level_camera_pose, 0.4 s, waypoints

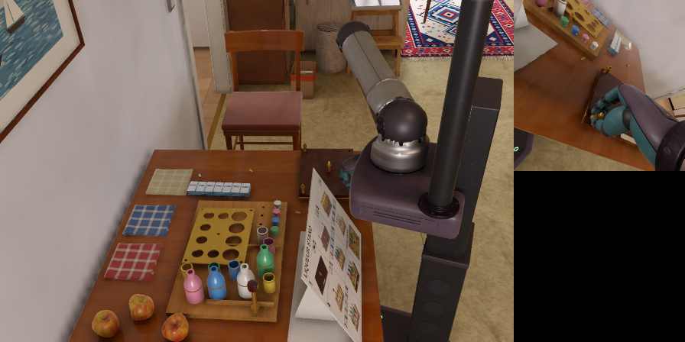R 252 1152 1388, 0 100 0, -98 0 19, 4, tips 15 35 124, 24 53 125, 6 55 126, -10 43 56, -22 42 51. Base. Camera 1200, -4 61 79, 100 7 0
R563788597500600500402500519004t500500500i500500500m500500500r500500500l500500500 B500500500

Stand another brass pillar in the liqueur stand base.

R563790597500600500402500519000t499507498i500499500m499495498r500499500
